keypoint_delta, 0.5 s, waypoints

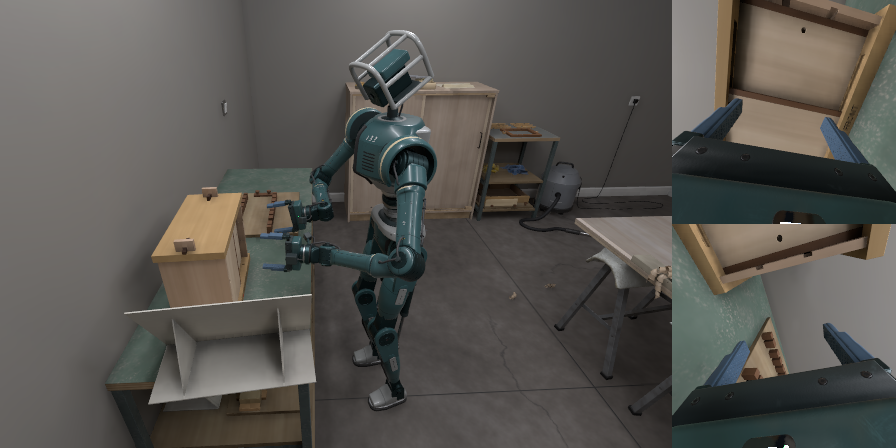R -245 691 1277, -98 17 5, -17 -98 -1, 104. L -236 683 1029, -100 -2 7, -2 100 -1, 110. Base. Camera 840, 0 49 87, 100 0 0

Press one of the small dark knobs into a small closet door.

R449473640572562495492608495 L500500499500501501500501500
